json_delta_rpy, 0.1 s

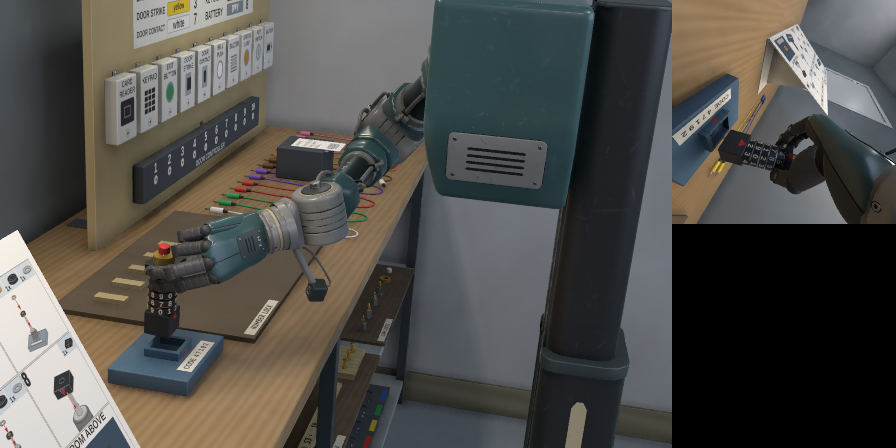R 439 18 139, 95 2 -30, -1 100 3, 30, tips 14 22 125, 25 66 127, 5 68 127, -10 43 56, -23 41 51. Base. Camera 16 1088 605, 17 -93 -32, -98 -20 6

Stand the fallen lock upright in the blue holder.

{"arm": {"position": {"x": -0.9, "y": -0.2, "z": -0.8}, "rotation": {"roll": 1.0, "pitch": 0.5, "yaw": 0.7}, "grip": 0.16}}
